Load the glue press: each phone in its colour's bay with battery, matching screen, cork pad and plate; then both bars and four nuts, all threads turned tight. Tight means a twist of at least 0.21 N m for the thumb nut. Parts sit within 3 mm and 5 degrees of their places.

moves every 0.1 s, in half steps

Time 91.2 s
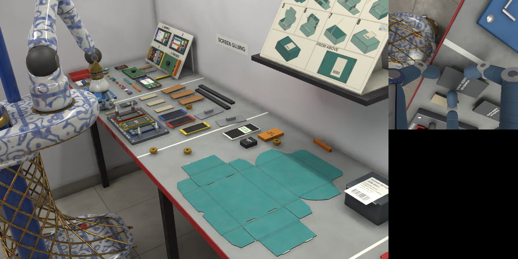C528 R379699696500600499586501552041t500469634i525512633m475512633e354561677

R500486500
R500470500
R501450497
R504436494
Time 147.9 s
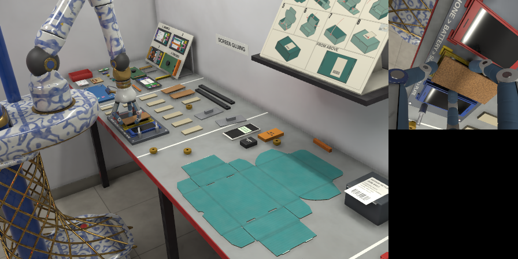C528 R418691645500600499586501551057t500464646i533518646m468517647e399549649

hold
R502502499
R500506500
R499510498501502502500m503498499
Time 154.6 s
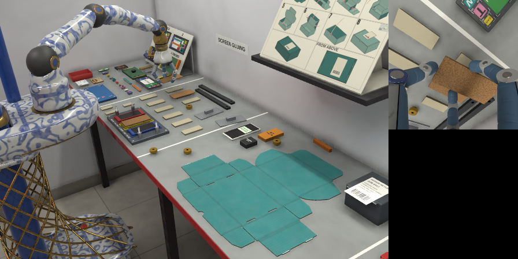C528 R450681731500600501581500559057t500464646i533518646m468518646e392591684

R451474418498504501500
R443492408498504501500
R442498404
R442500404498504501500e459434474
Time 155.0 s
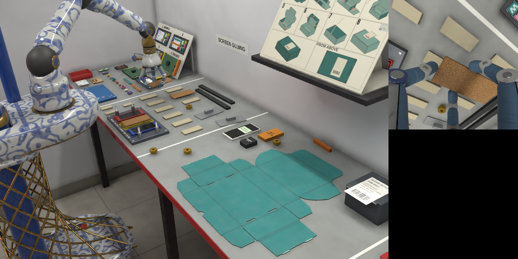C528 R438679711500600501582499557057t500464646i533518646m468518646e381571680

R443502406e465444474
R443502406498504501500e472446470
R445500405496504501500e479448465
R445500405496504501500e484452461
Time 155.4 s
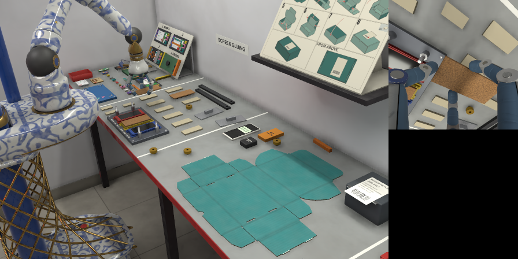C528 R426679690500600501584500554057t500464646i533518646m468518646e374558673

R445500405498504501500e488454460
R443502406499504503500e493456458
R443504408499504503500e500462458
R450522414498504501500
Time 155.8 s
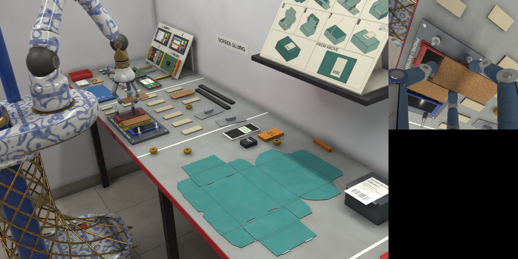C528 R414680670500600501586500552057t500464646i533518646m468518646e373548663

R456540426
R476550456
R491550482
R496532495
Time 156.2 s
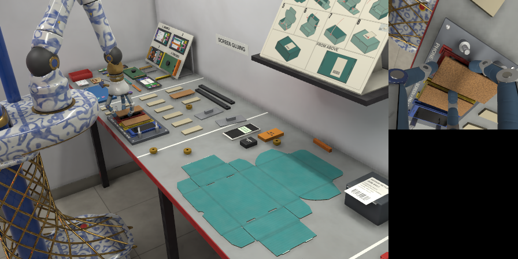C528 R409691662500600500586500551057t500464646i533518646m468518646e384549660

hold
hold
hold
R502508499
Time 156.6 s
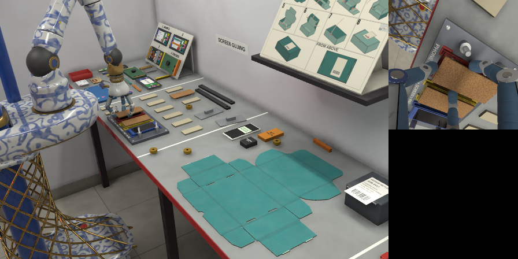C528 R409691662499600500586500551057t500464646i533518646m468518646e386550660

R499514498
R501508497501500497500
R499502498
hold
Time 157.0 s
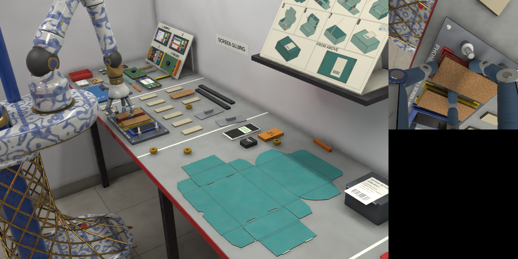C528 R409693661501600500586499551057t500464646i533518646m468518646e390551659

hold
hold
Rt500499500i498500499m502500499
Rt500496501i501502500m499502500
Rt500495501i503503500m497503500
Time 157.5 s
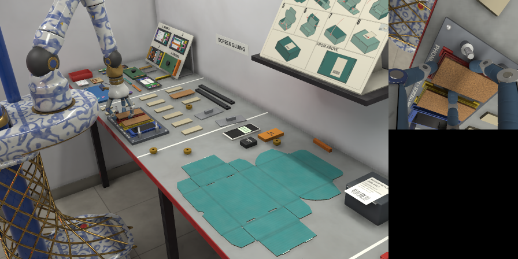C528 R409693661501600501586499551060t500462646i533519646m467519646e390551659

Rm496503500
Rt500497500i503502500
R500494500t500498500
R503472501t500497500i503501500m498501500
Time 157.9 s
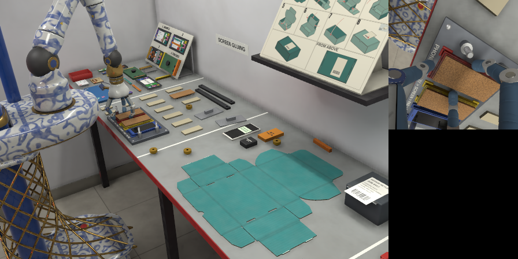C528 R409692661501600501586499551068t500458647i536521646m464521646e389551659

R507448508
R525440527
R547444549
R566466565498500501500
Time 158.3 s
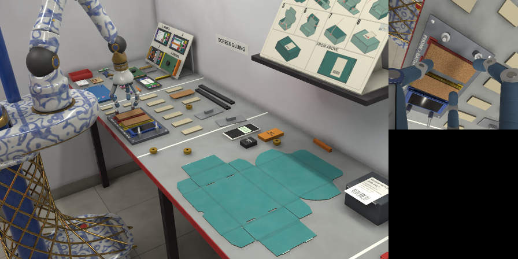C528 R416679669500600501586499551071t500456647i538521646m463521646e375546660

R576488575e501542549
R577500579e513550553
R577500579e523552545
R578500576
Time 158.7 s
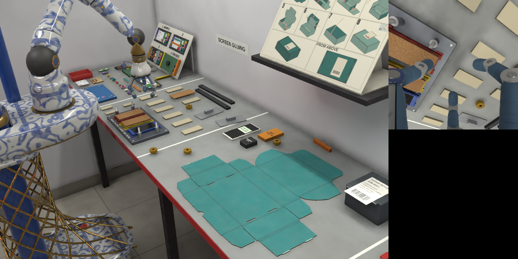C528 R433679686500600499586501551071t500456647i538521646m463521646e378557671

R577500579
R575500579
R577502579502500499500
R579502578
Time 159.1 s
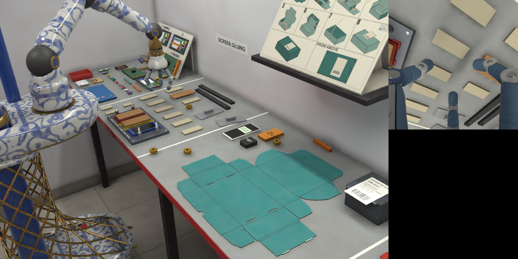C528 R450679703499600499586501551071t500456647i538521646m463521646e386570678

R576504577e552578520
R571522572502500499500
R560542561
R539552537
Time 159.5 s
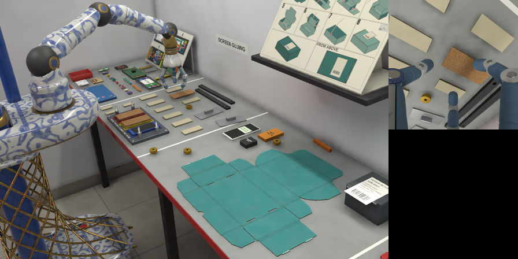C528 R464685717499600498586502551071t500456647i538521646m463521646e399589680

R516552515
R504532505
R501512502
hold
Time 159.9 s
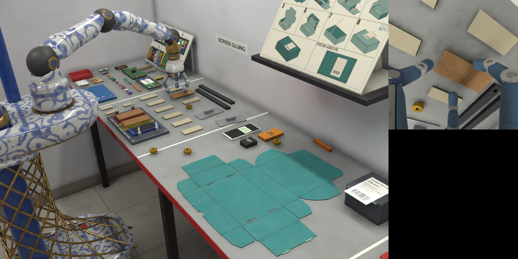C528 R465691719499600499586501551071t500456647i538521646m463521646e402595680

hold
R500514500
R500530500
R500532500
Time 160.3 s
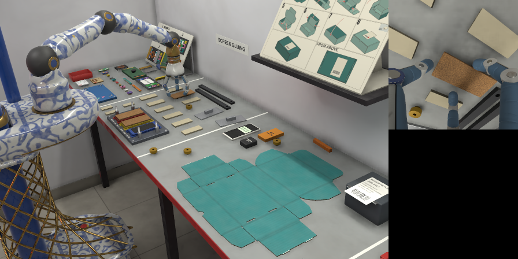C528 R465694719500600500586500551071t500456647i538521646m462521646e402597681

R499526498
hold
R500504500
hold
Rt500506500i495498500m505498500
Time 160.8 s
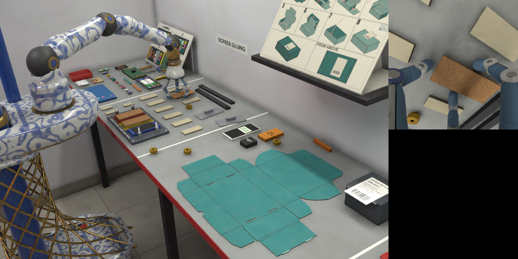C528 R465698719500600500586500551071t500456647i538521646m463521646e403600681

R500500500t500511500i490495500m509495500
Rt500512500i490495500m510494500
Rt500506500i491495500m509495500
Rt500502499i498499499m503499499
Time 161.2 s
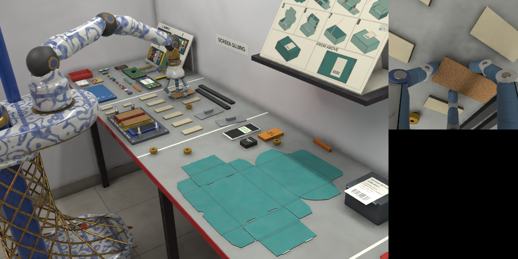C528 R465698719500600500586500551056t500465647i532518647m468518647e403600681

Rt500502498i496498498m504499498
hold
Ri495498499
Rt500502500
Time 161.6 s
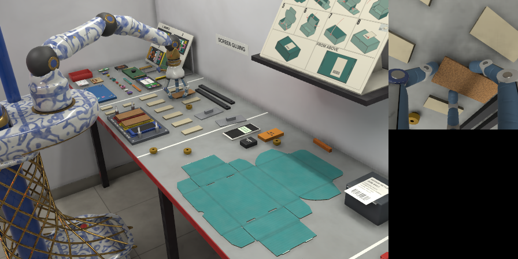C528 R465698719500600500586500551057t500465646i533518646m468518646e403600681

hold
hold
R500472500
R499444496
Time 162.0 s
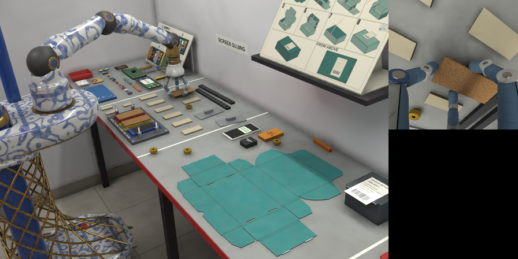C528 R465694719500600500586500551057t500465646i533518646m468518646e402598681

R493424481
R486420462e468424494
R473442435e461420493
R462472412
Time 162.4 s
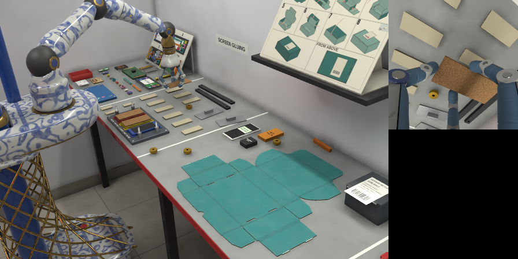C528 R461680708500600501586500551057t500465646i533518646m468518646e396582679

R458492402
R458498400
R458500400
R460500400e488452472
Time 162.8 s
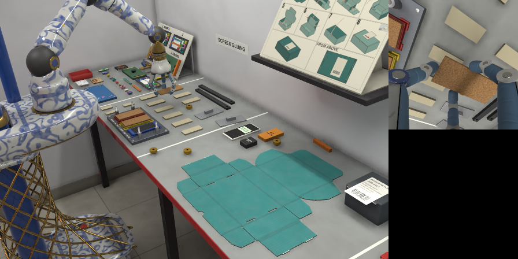C528 R453679689500600501586499551057t500465646i532518646m468518646e391566673

R459500398e492456471
R460500400m505499500
R459500398
R459500398
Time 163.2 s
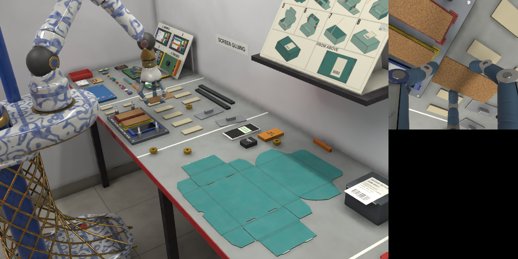C528 R443679664500600501586500551057t500465646i533518646m468519647e390556665

R460500400
R460500400
R460500400e513472453
R460504402499502503500e517478453
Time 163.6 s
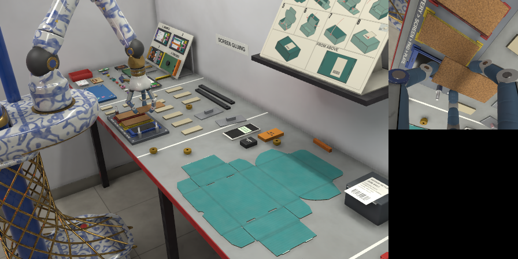C528 R435679645500600501586500551057t500465646i533518646m468519647e392548653

R464522411i494499499m505499499
R468542424498500501500
R481552452
R493548481i495499499
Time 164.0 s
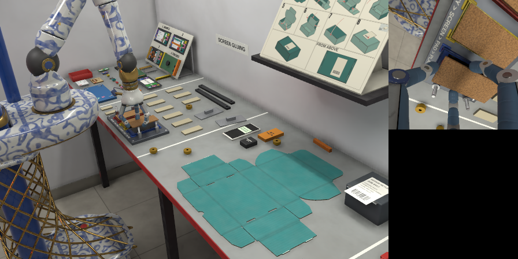C528 R428688629500600500586500551057t500465646i532519646m468519647e403548642

R499530496t500501500
R500510500
hold
hold
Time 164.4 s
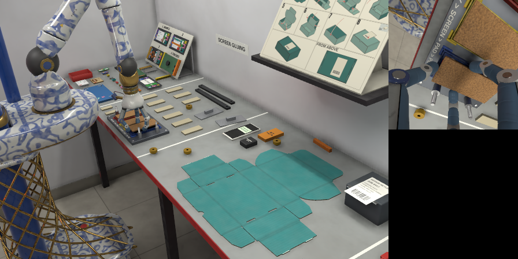C528 R428691629499600500586501551057t500465647i532519646m468519647e408550640

R500506500
R497510499501500497500
R499506496
hold
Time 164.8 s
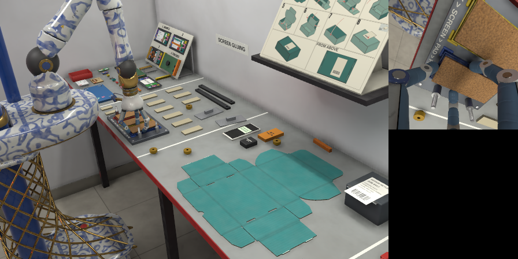C528 R428693628501600500586499551057t500465647i532519646m468519647e410551636

hold
Ri496499499m504499499
R500500500t500501500i499500500m501500500
Rt500499500i501500500m499500500
Rt500498500i501501500m499501500
Rt500497500i502501500m498501500
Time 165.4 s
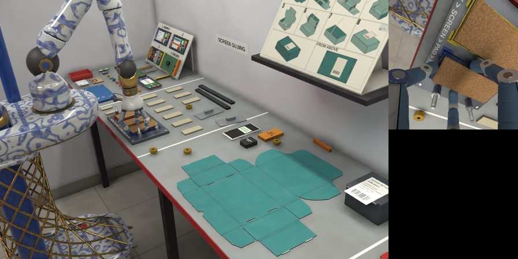C528 R428693629501600500586499551059t500464647i534520647m467519647e410551636

Rt500497500i502502500m498502500
Rt500496500i503502500m497502500
Rt500496500i502501500m498501500
Ri501500500
